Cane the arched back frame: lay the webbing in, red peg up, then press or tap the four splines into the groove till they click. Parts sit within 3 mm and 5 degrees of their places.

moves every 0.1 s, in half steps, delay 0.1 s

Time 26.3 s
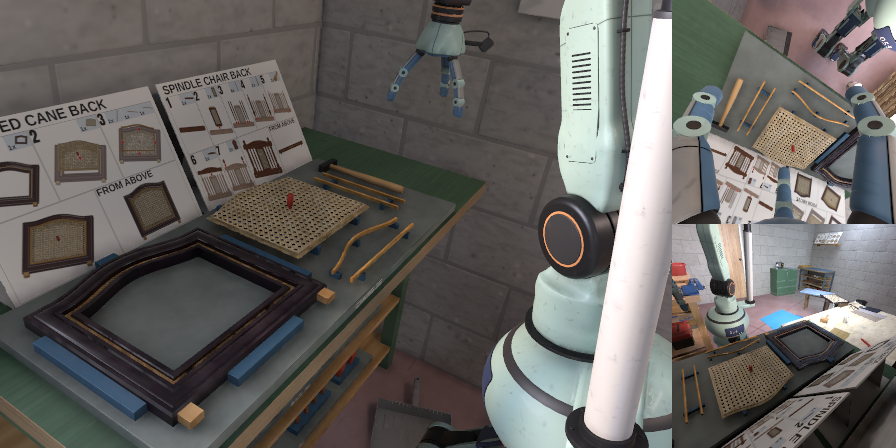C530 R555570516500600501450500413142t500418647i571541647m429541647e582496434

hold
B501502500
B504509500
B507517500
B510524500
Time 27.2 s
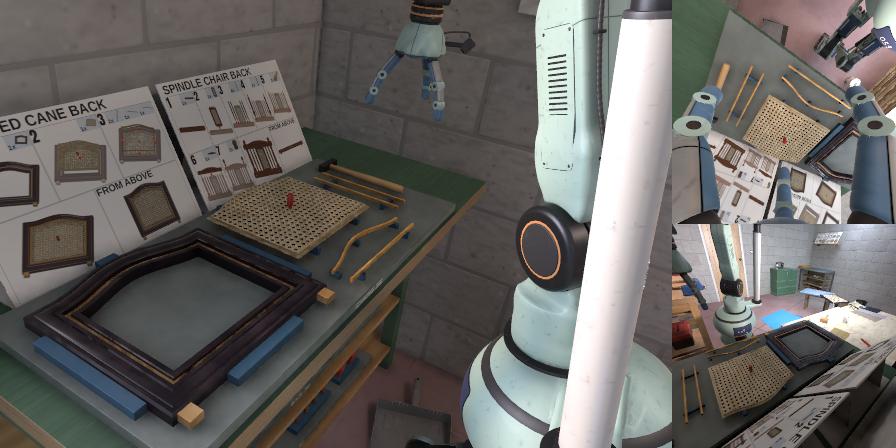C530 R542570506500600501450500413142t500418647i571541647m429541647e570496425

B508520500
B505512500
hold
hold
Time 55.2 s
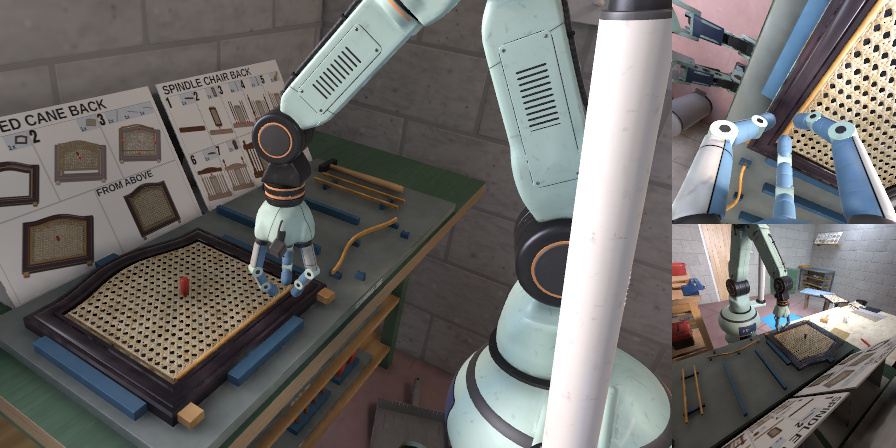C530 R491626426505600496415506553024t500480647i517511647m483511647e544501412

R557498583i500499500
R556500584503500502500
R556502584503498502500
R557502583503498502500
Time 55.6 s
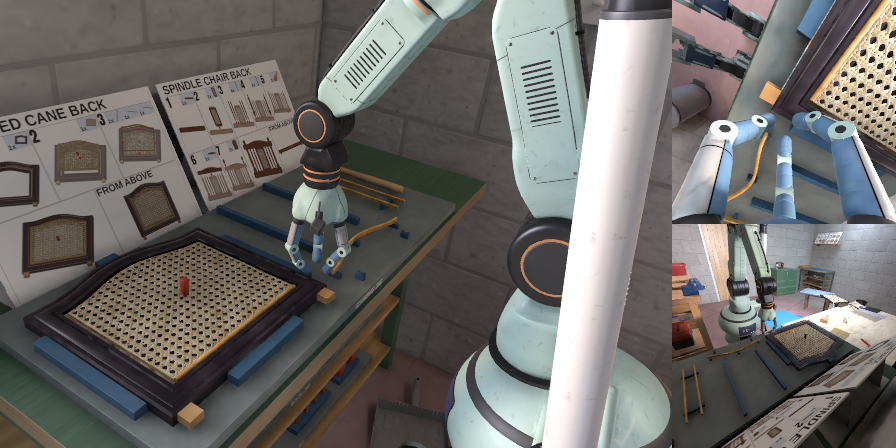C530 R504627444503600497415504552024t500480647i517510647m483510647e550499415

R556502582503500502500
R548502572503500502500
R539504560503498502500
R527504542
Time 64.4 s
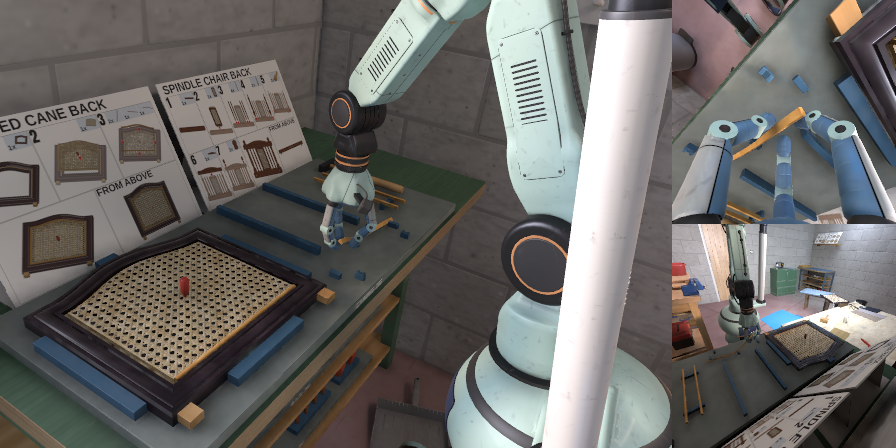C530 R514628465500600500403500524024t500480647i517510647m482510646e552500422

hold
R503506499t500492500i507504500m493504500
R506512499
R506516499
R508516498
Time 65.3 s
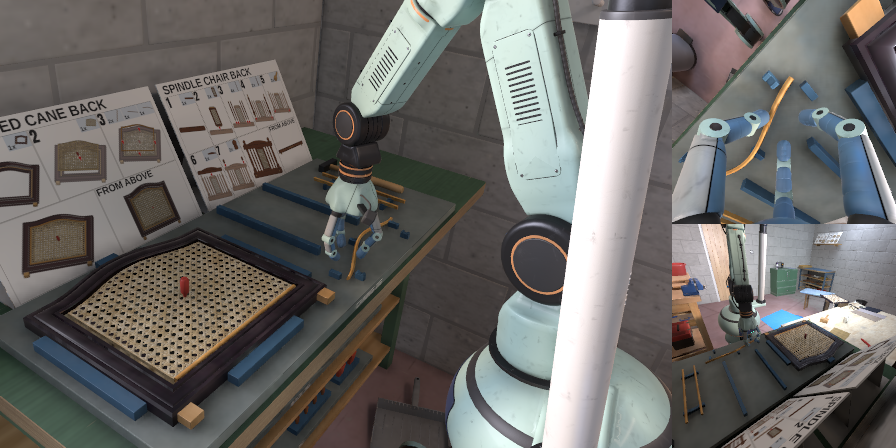C530 R516633465500600500403500524040t500472647i524514647m476514646e550501424

R506512499
R506510499
R503506499
hold
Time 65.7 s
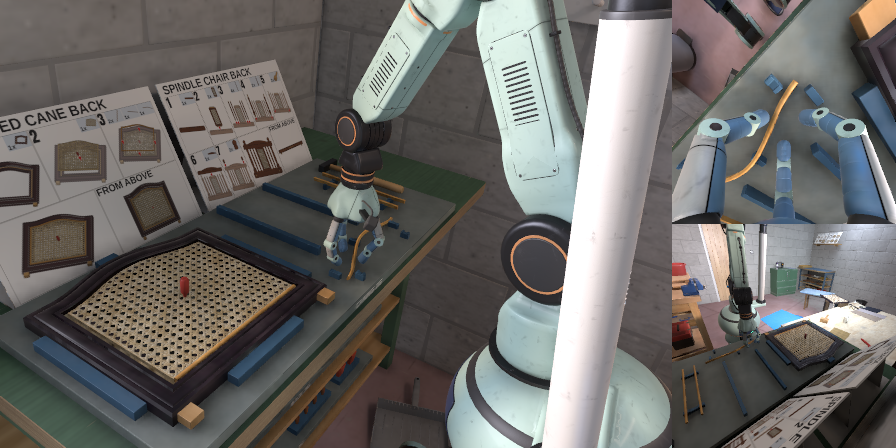C530 R518635465500600500403500524040t500472647i524514647m476514646e549502425

hold
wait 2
R503502502503498499500t500506500i495497500m504498500
R504502505506496499500
R503500507506494499500t500506500i495497500m504498500
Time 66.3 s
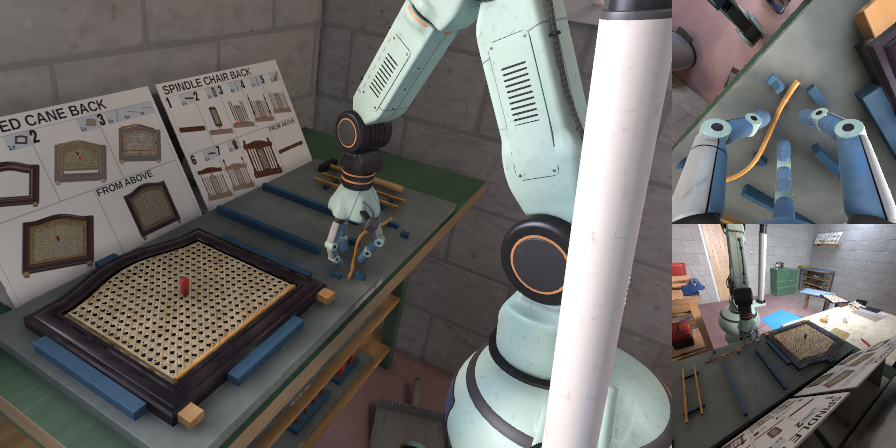C530 R518636465500600501403500523035t500475647i522513647m477513646e549502426

R503500507506492499500t500504500i496498500m504498500
R504502508506494499500t500502499i497498499m503499499
R505502506506494499500t500506498i493496497m507496498
R505502506506494499500t500501500i499500500m502499500
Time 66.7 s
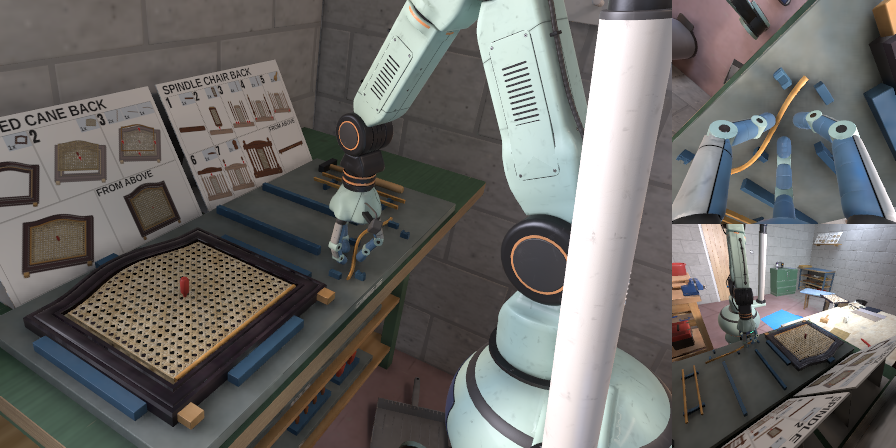C530 R519636467501600505402500518025t500480646i517510646m482511646e549502425

R504502508507492500500t500499501
R504502508507492500500
R504502505506494499500
R504504505504496498500
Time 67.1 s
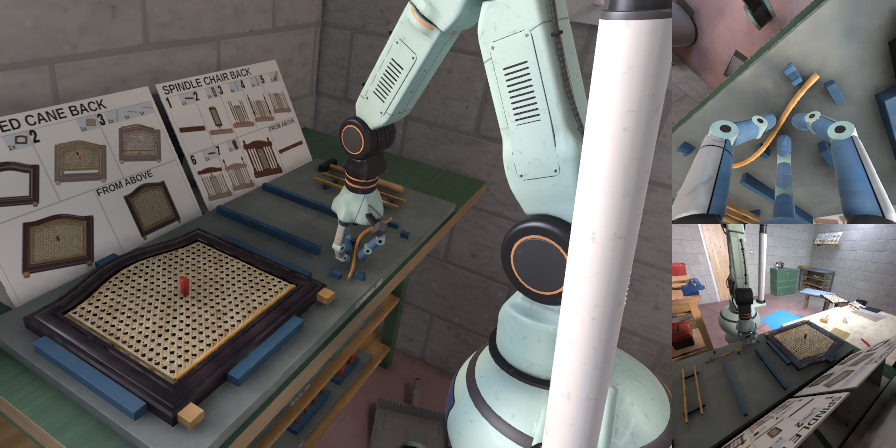C530 R520636468501599510401500513023t500480647i517510647m483510646e549502425

R502506504503498499500
R501504503503498499500
hold
R500500500500500500500
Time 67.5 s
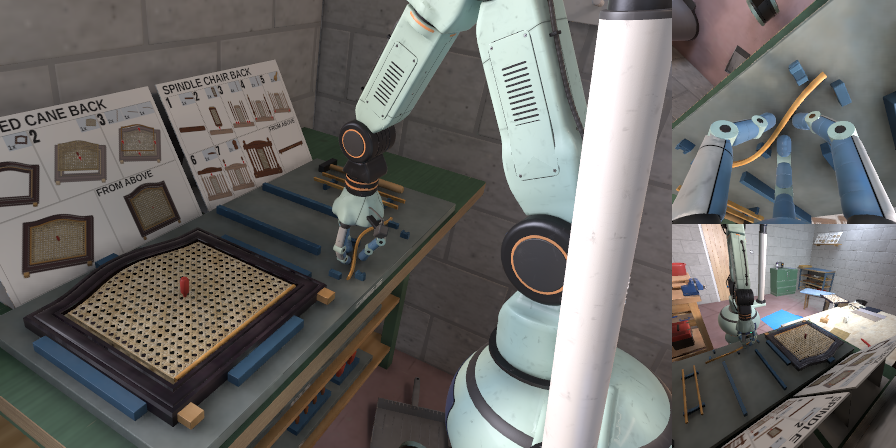C530 R520637469501599512401500511023t500480647i517510647m483510646e549502425

hold
hold
Rt500505500i496497500m504498500
hold
Rt500506500i496497500m504498500
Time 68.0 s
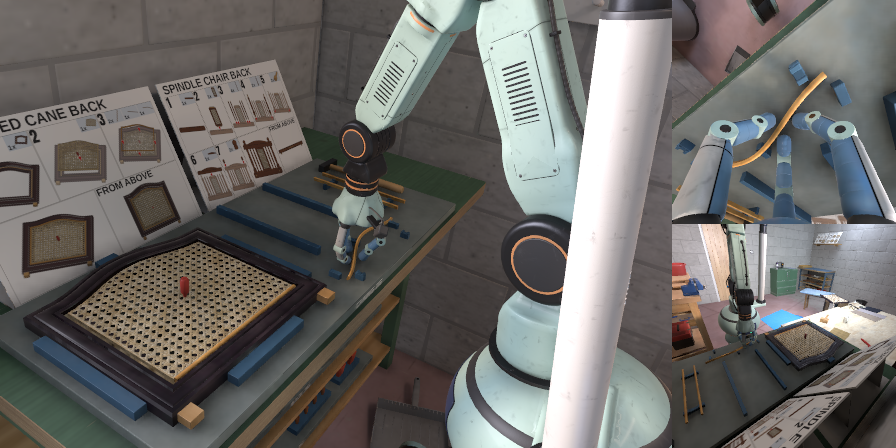C530 R520637469501599512401500511021t500481647i516510647m484509646e549502425

Rt500506500i495497500m504498500
Rt500506500i495498500m504498500
Rt500500499i495497499m504497500
Rt500503498i497497498m502498499
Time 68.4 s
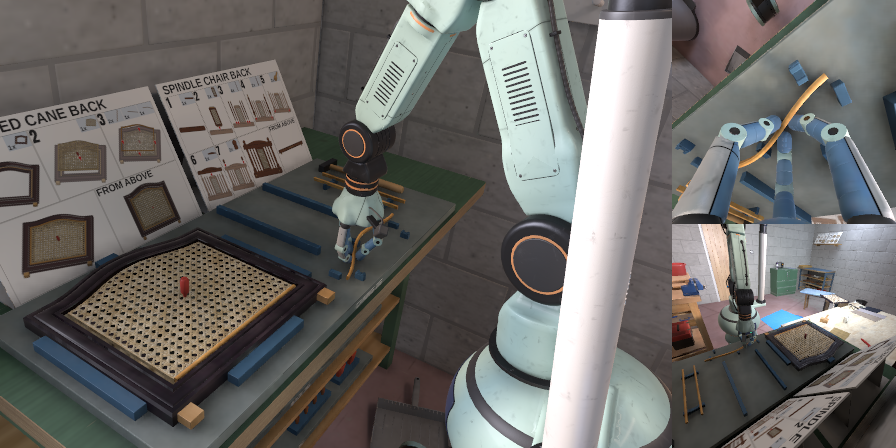C530 R520637469501599512401500511010t500488647i511507647m488507647e549502425

Rt500507496i495495496m505496496
Rt500511496i493494495m507495495
Rt500510496
R500498500m504494497
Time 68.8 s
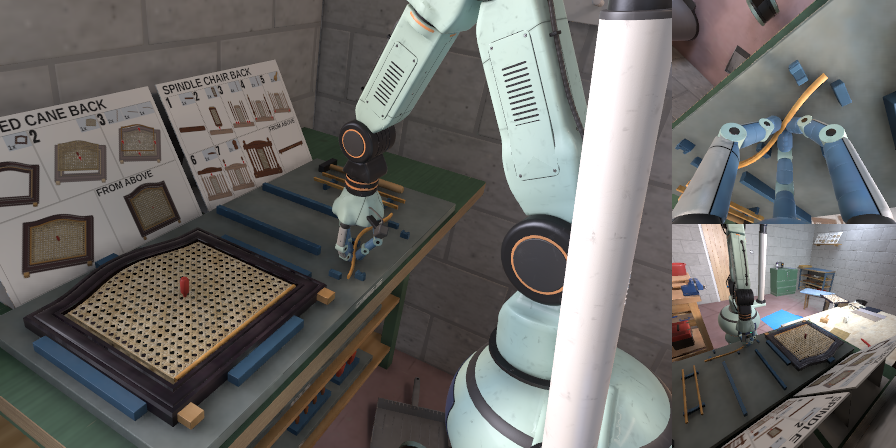C530 R520637469501599512401500511005t500489647i508506646m492506645e549502425

R500490500t500508496i495493496
R500478500
R500462500
R500452500
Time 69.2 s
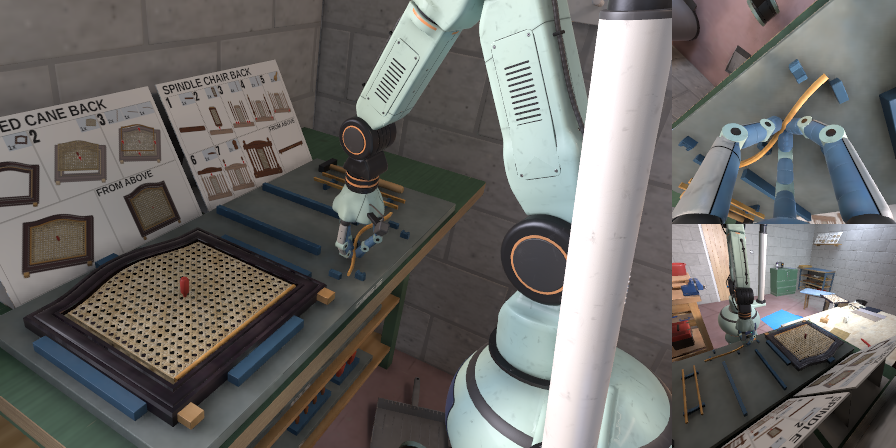C530 R520635469501599512401500511004t500489647i508506645m492506645e550501424

R500460500
R500476500i496493497m502493498
R500490500
hold
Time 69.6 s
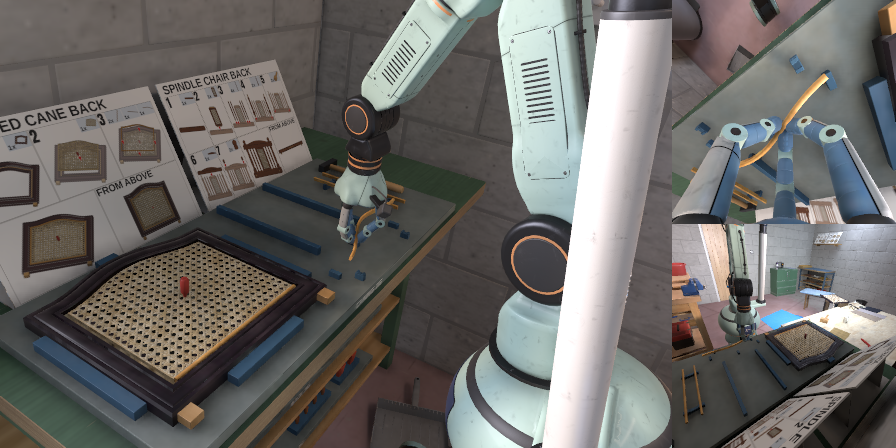C530 R520627469501599512401500511004t500489647i508506645m492506645e555498419

hold
Ri498493497
hold
hold
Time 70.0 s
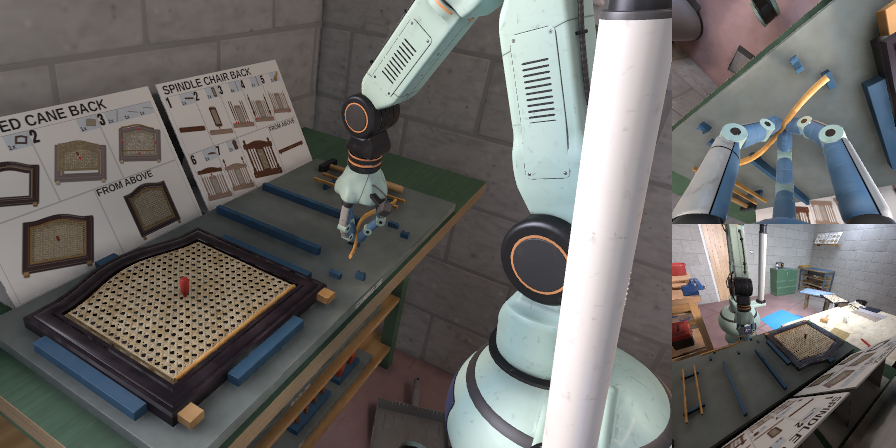C530 R520626469501599512401500511004t500489647i508506645m492506645e555498418

R488494497
R473488489
R449480479498502499500
R428474470497504498500
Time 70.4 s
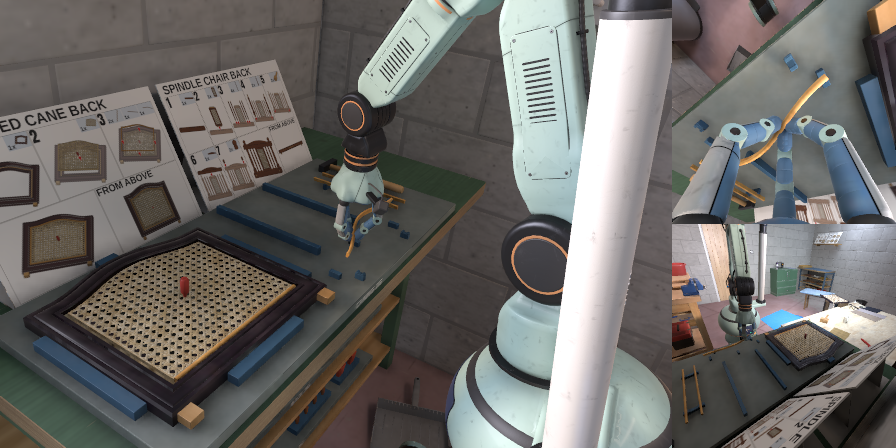C530 R517625468501599512401500511004t500488647i508506645m492506645e555498418

R411476463497504498500t500510495i498493498m501493498
R406484460497504498500
R402494459497502498500
R400498458496502499500
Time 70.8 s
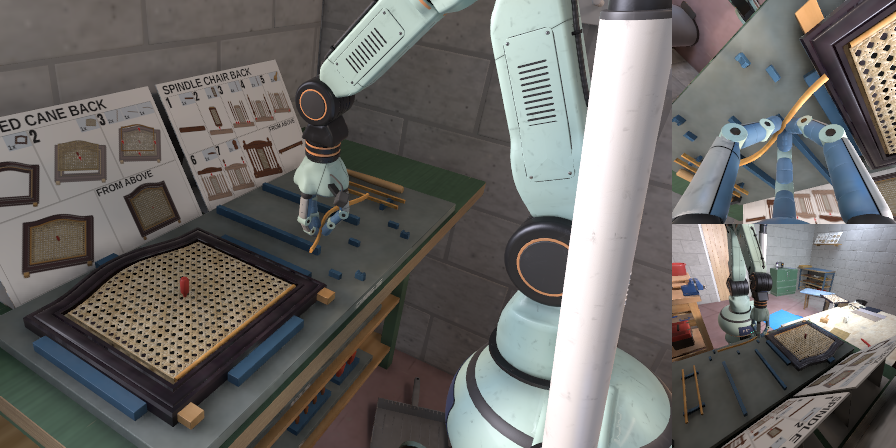C530 R500620461504599510401502514005t500488647i508506646m492505645e550499417

R402502459496504499500
R402502459496504499500
R402502459496504499500
R403500461497504498500
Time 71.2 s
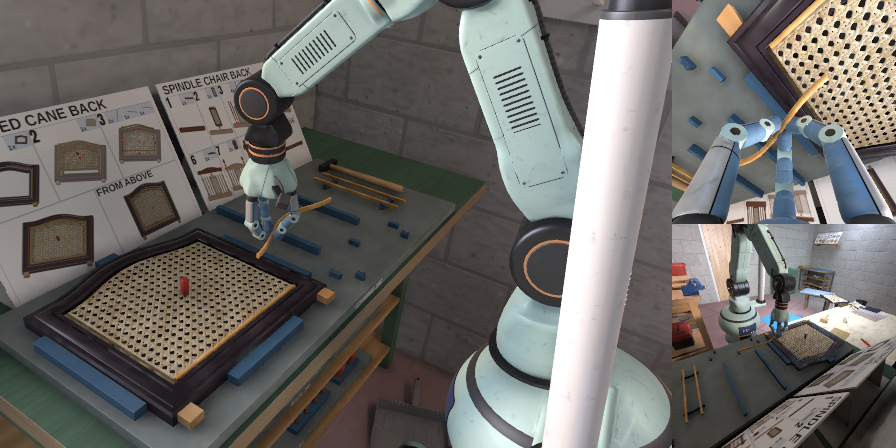C530 R478620452506600508401504516004t500488647i508506646m492505645e538505419

R402500459497502498500
R403502461496502499500
R403502461496504499500
R402502459
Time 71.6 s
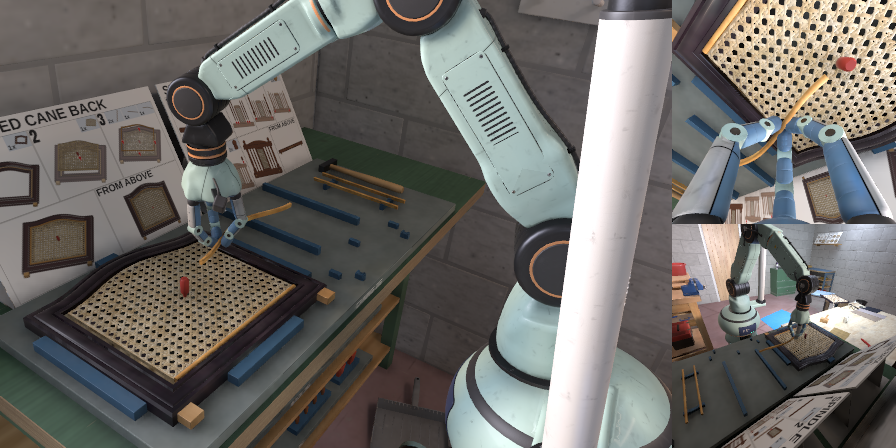C530 R457620443508600505402507519004t500488647i508506646m492505645e524515419

R403506458497504501500
R403510458496504499500
R403516461497504498500
R407520463498504499500
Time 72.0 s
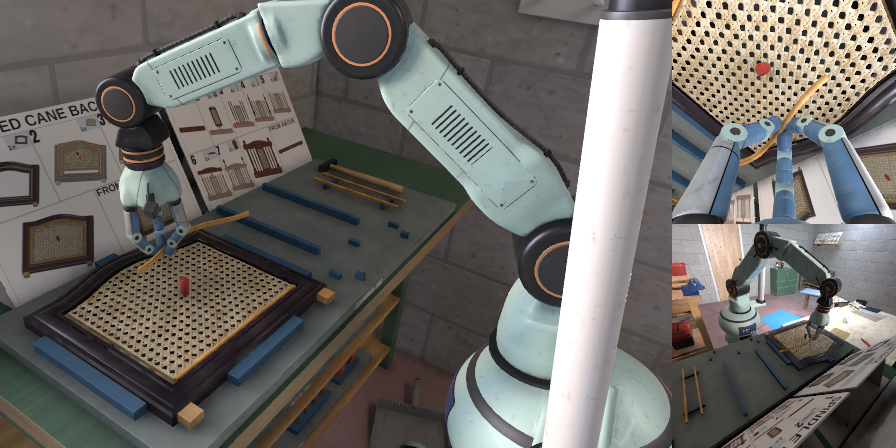C530 R435621434510600502403509521004t500488647i508506646m492505645e509529417

R417522465497502501500
R432524473497502501500
R452520482
R472512491
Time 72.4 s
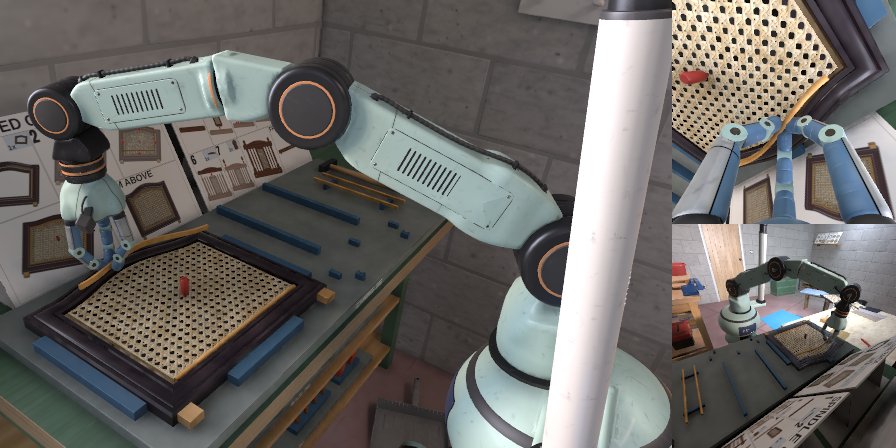C530 R417625427511599500403511523004t500488647i508506646m492505645e495552414

R488504497
hold
hold
hold
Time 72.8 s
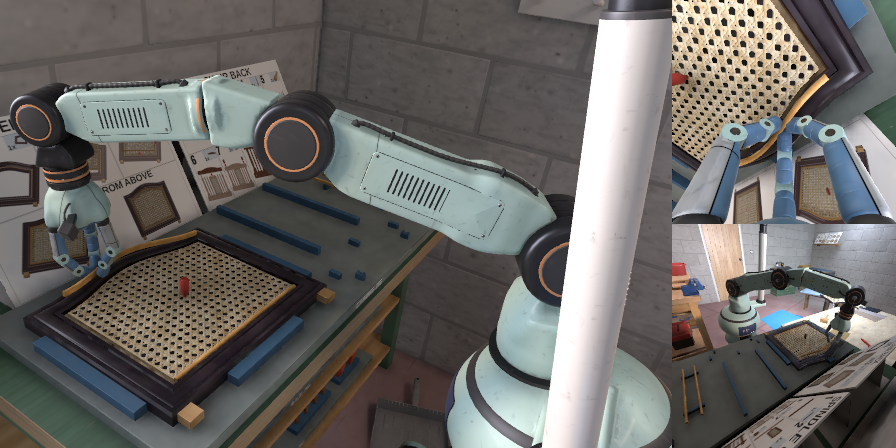C530 R414627426511599500403511524004t500488647i508506646m492505645e493560413

hold
R500506500499502502500
R500514500
R499516502
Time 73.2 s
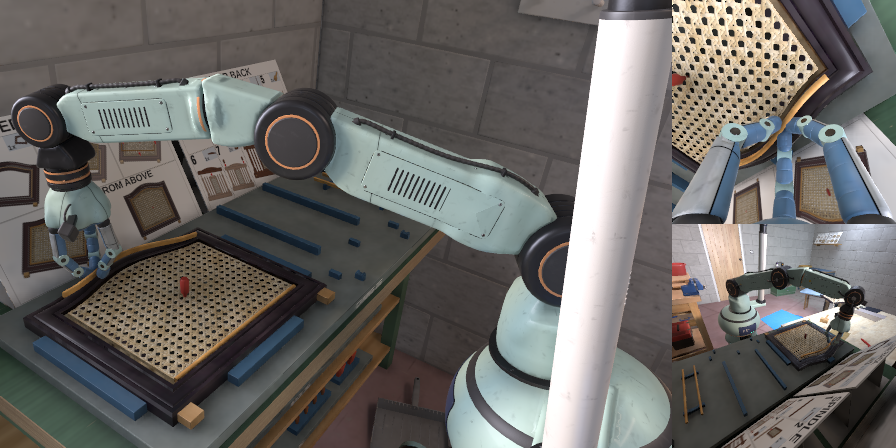C530 R414628426510599499404510524004t500488647i508506646m492505645e493559413

R499516502
R500516500
R500512500
R500506500
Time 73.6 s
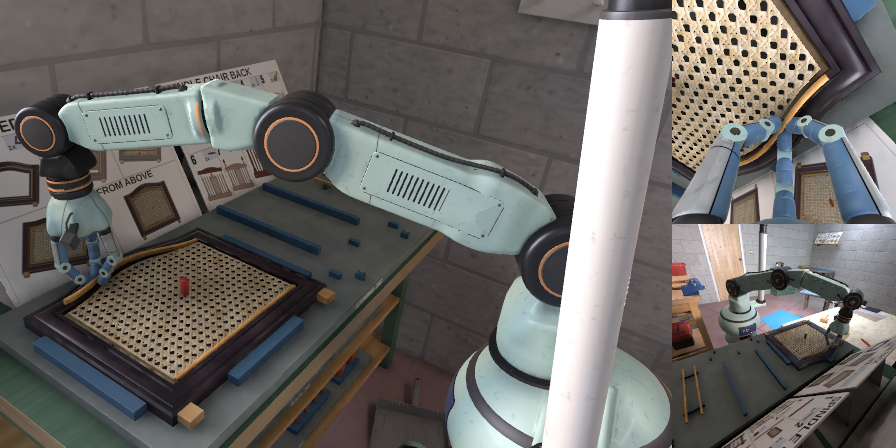C530 R414631426510599499404510524004t500488647i508506646m492505645e493560413

hold
hold
Rt500508496i499495498m501496498
Rt500503499i500498500m500498500
Rt500499500i501501500m499500500
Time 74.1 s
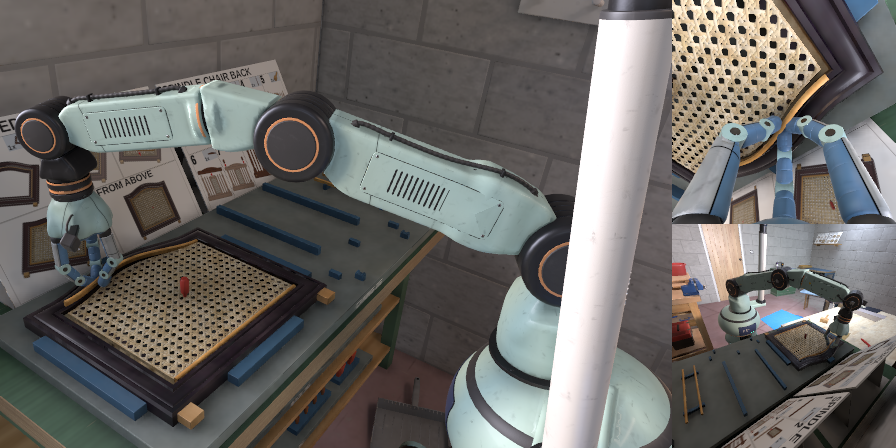C530 R414632426510599499404510524005t500488647i508506646m492505645e493560413

Rt500497500i503501500m497501500
Rt500495500i505502500m495502500
Rt500493499i508503500m492504500
Rt500495499m494503501
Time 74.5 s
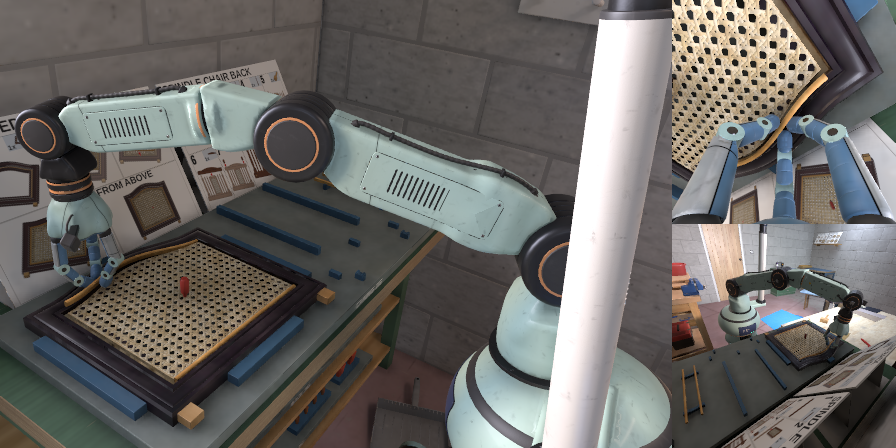C530 R414632426510599499404510524011t500485647i510507646m490507645e493560413

Rt500498499
R500498500i501501501
R500488500t500501500
R502478504498502499500i500500501
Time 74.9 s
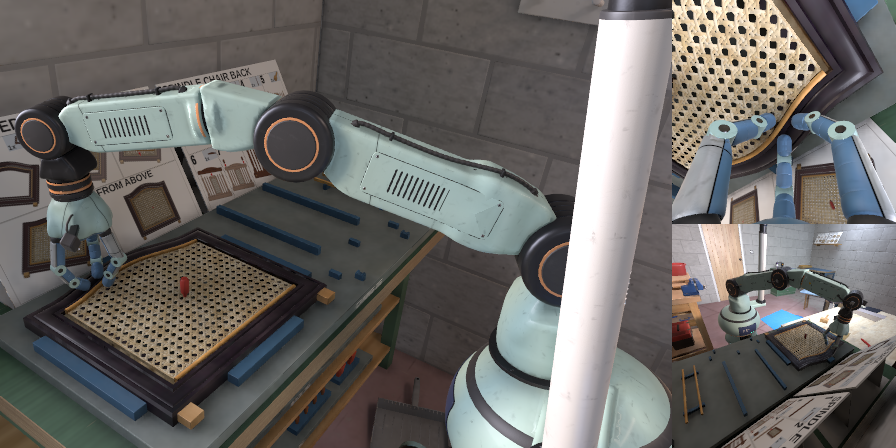C530 R414631426510599499404510524022t500480646i516510646m484510646e493560413

R509476516497510501500
R517482528499520502500
R526488540500526500500
R529496546500530500500
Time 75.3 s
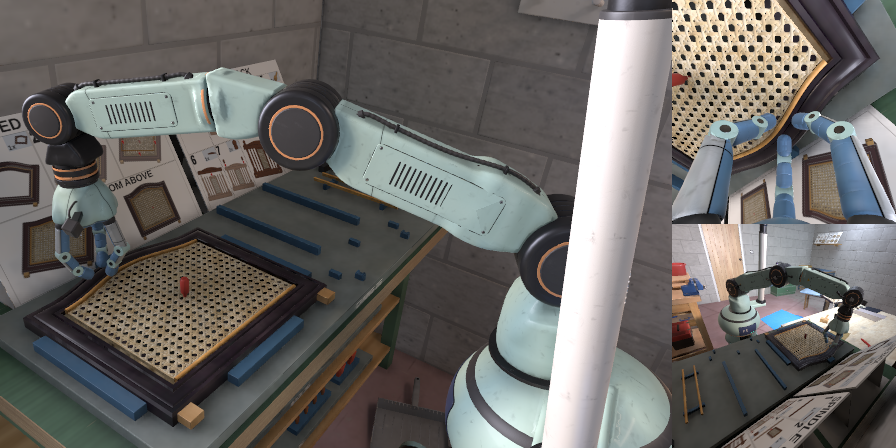C530 R416627429509600497406510532022t500481646i516510647m484510646e495555415

R527500545499528502500
R524500536499522502500
R516498523500516500500
R509500516500510500500
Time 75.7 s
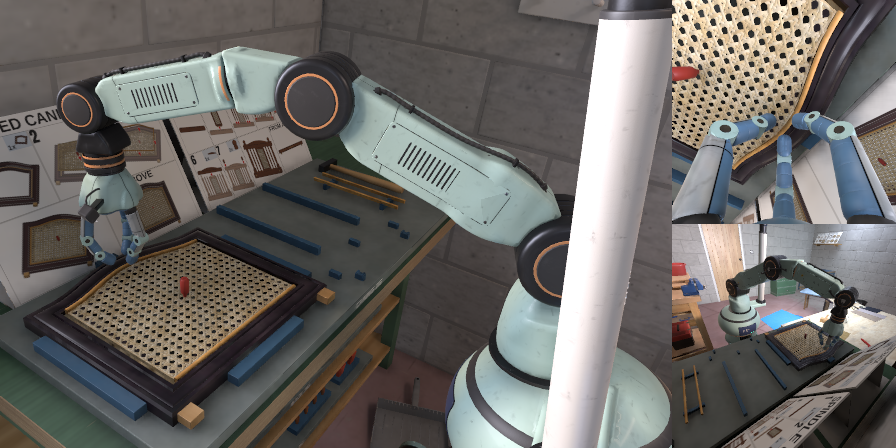C530 R421627438508600495414509549022t500481646i516510647m484510646e499547420

hold
hold
hold
R500500500
hold
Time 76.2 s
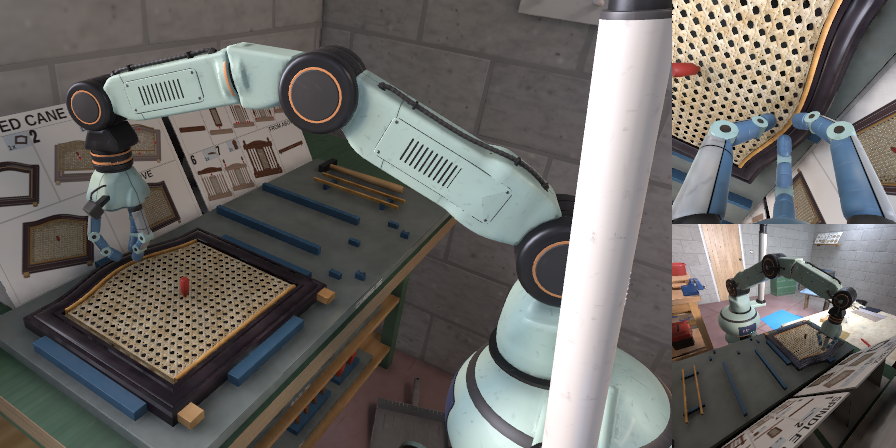C530 R422627440508600495416509553022t500481646i516510647m484510646e500546421

hold
R500512500
R501524498
R501526498
R500522500
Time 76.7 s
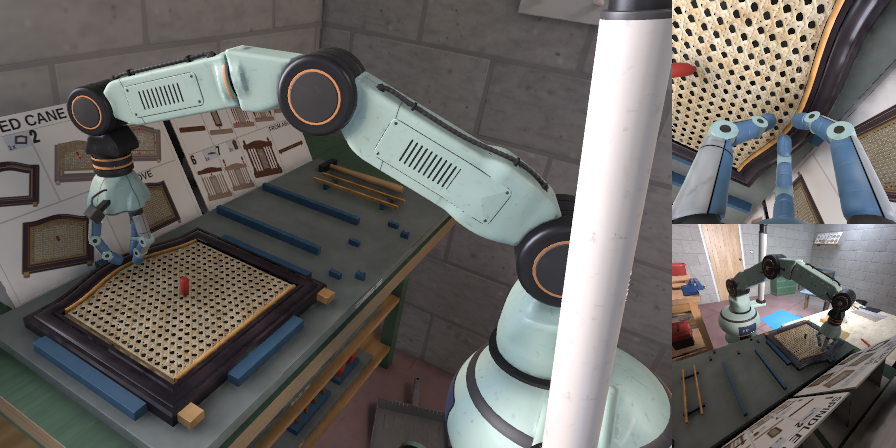C530 R423629440508600494416510553022t500481646i516510647m484510646e499547422

R500520500
R503526499499500497500
R503532499i501501501m500501501
R503536499
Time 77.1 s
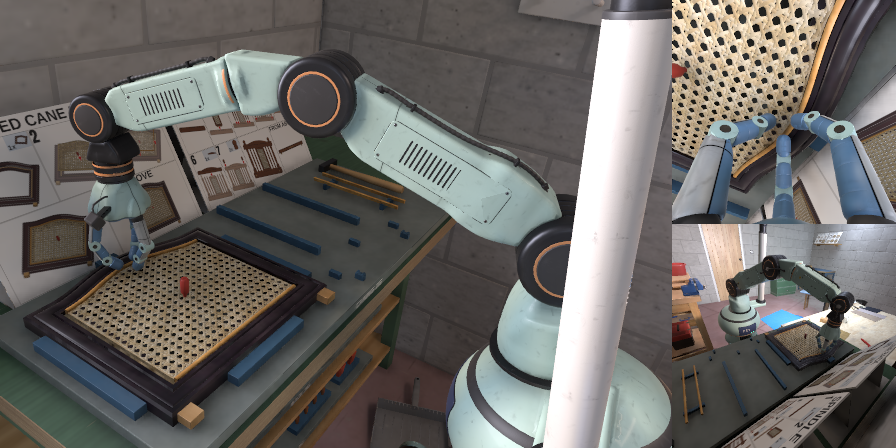C530 R422631440507600495416509553021t500481646i516508645m484509645e499548422

R506536499i501502502m500502502
Ri501503503m499503503
Ri501504503
Rm499503504
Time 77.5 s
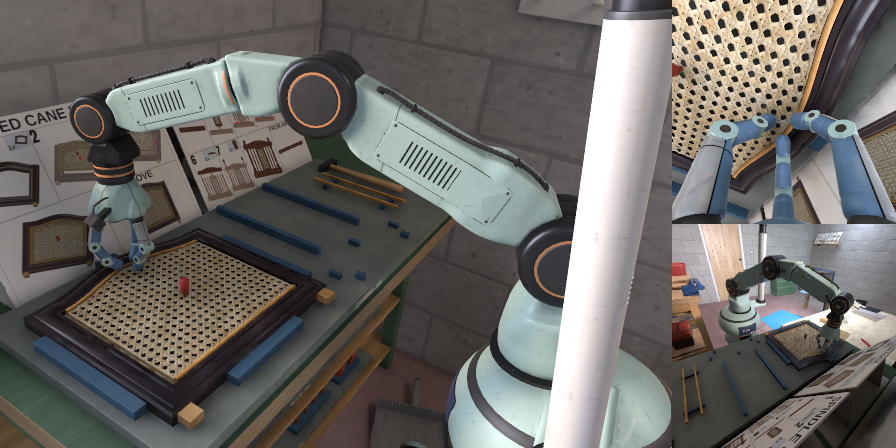C530 R422632440506600495416508553020t500481646i517507645m484508644e499548422

Ri501505504m499504504
hold
Rm498504504
Ri500506504m497505504
hold
R504530498t500499500i502507504m496506504
R504518498i502507504m496506504
R513500506498496496500i503507503m495506504
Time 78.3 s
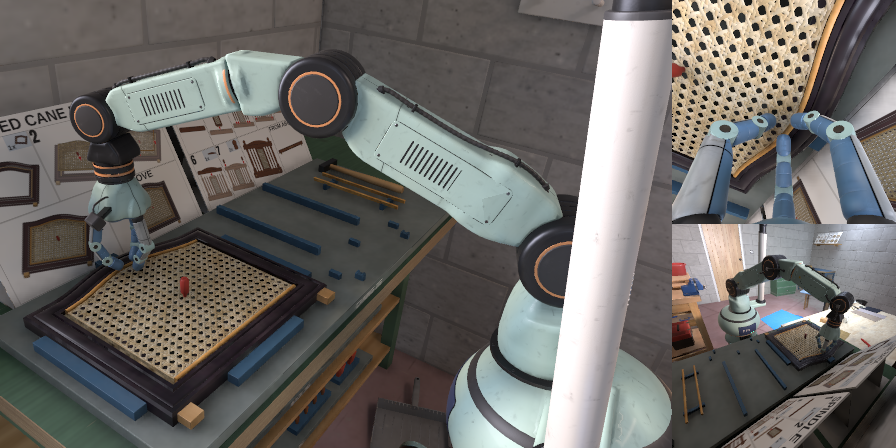C530 R422631440506600495416508553021t500481646i516509646m484509646e499548422

R529482522499484497500i503507503
R551474542498476499500
R570476557499474502500i500498499m500498499
R581490565499472502500i499495497m502496497
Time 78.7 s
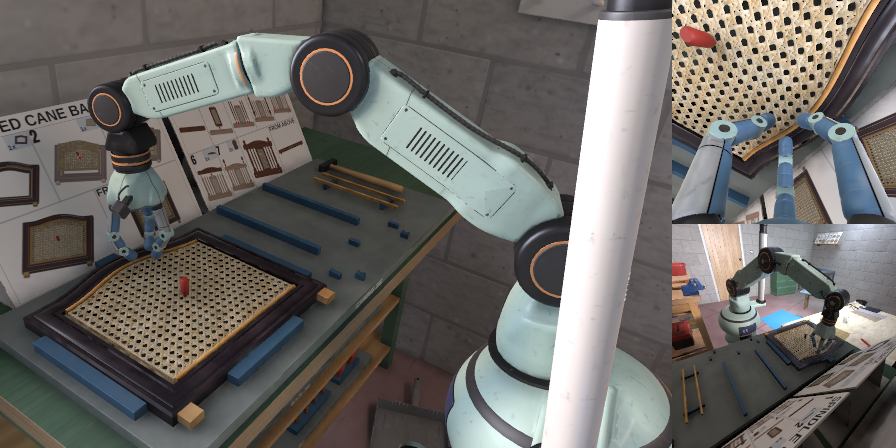C530 R430627446507600495410509542030t500480646i518516649m480514650e503541423

R586496569500468500500
R584498569500468500500m502498498
R584498569499468502500
R584500569499468502500
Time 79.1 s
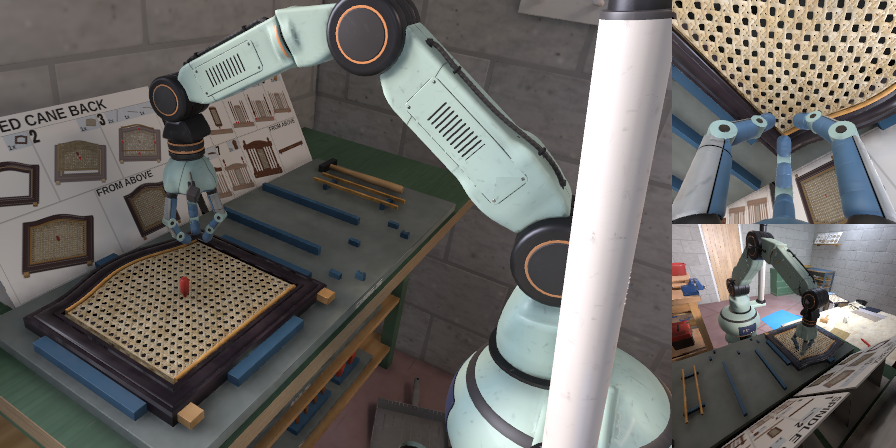C530 R449627461507600497402507520024t500480646i517510646m483510647e514528429

R584500569500466500500
R583500566500466500500
R583500566499468502500
R584500569501468503500
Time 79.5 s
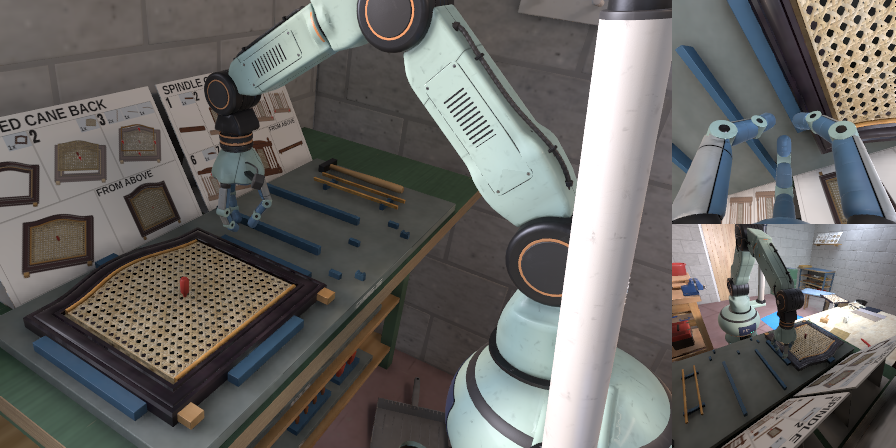C530 R467627475506600498400506495024t500480646i517510646m483510647e524521434

R582500568501468503500
R582498568500468500500
R584500569500466500500
R584500569499466502500
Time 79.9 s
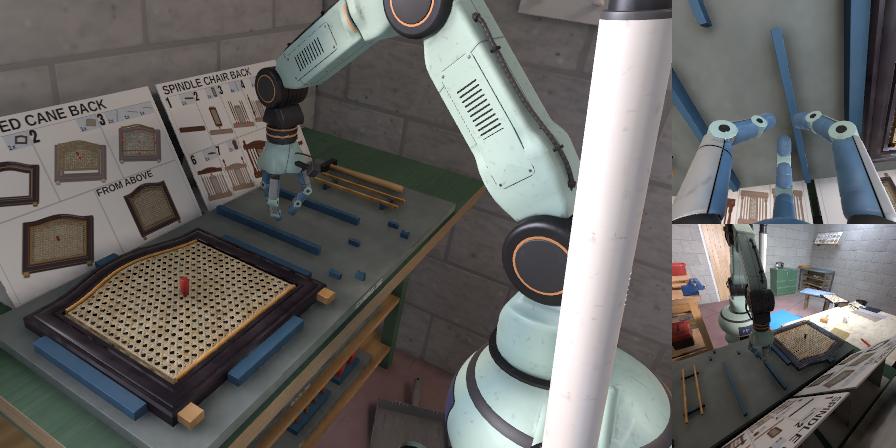C530 R486627490505600499404504471024t500480646i517510646m483510647e533517439

R584500569501468503500
R585500568502468501500
R581500565500468500500
R582500568499468502500
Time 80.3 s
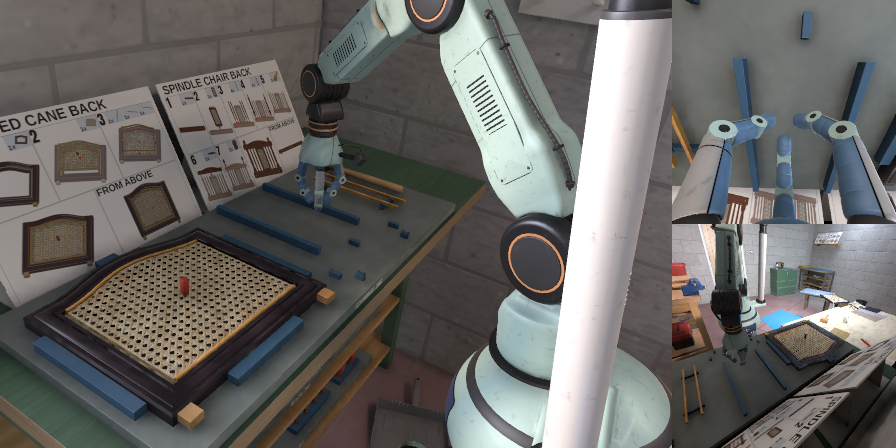C530 R504627505503600499414502448024t500480646i517510646m483510647e540515444

R584500572501468503500
R584502569502468501500
R583502566500468500500
R579502566499468502500
